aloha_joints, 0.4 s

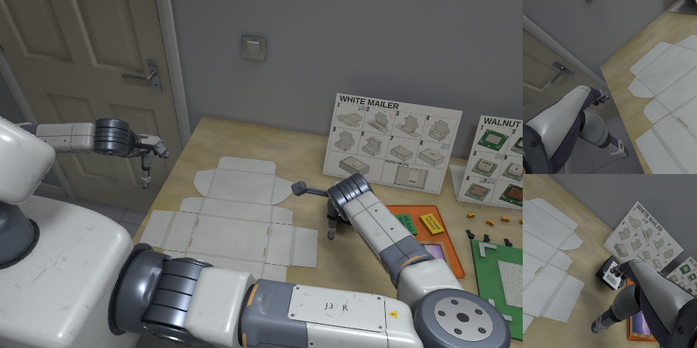R joints 13 99 -27 121 66 -42 42, 462 -421 149, 0 0 -100, 100 0 0, 96, tips 15 -12 123, 21 106 124, 4 106 125, -13 107 122, -28 104 102. L joints 70 32 -76 122 40 -96 80, 498 63 150, 0 0 -100, -100 0 0, 96, tips 15 12 123, 21 -106 124, 4 -106 125, -13 -107 122, -28 -104 102. Torso joints 606. Base. Camera -140 -375 894, 67 15 -72, 24 -97 2
[1.225, 0.566, -1.331, 2.122, 0.699, -1.682, 1.400, 1.00, 0.015, 0.012, 0.123, 0.021, -0.106, 0.124, 0.004, -0.106, 0.125, -0.013, -0.107, 0.122, -0.028, -0.104, 0.102, 0.229, 1.736, -0.475, 2.117, 1.155, -0.741, 0.726, 1.00, 0.015, -0.012, 0.123, 0.021, 0.106, 0.124, 0.004, 0.106, 0.125, -0.013, 0.107, 0.122, -0.028, 0.104, 0.102, 0.606, 0.000, 0.000, 0.000]

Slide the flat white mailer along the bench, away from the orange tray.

[1.230, 0.565, -1.326, 2.123, 0.705, -1.687, 1.398, 1.00, 0.015, 0.012, 0.123, 0.021, -0.106, 0.124, 0.004, -0.106, 0.125, -0.013, -0.107, 0.122, -0.028, -0.104, 0.102, 0.232, 1.741, -0.473, 2.119, 1.162, -0.741, 0.724, 1.00, 0.015, -0.012, 0.123, 0.021, 0.106, 0.124, 0.004, 0.106, 0.125, -0.013, 0.107, 0.122, -0.028, 0.104, 0.102, 0.562, 0.000, 0.000, 0.000]
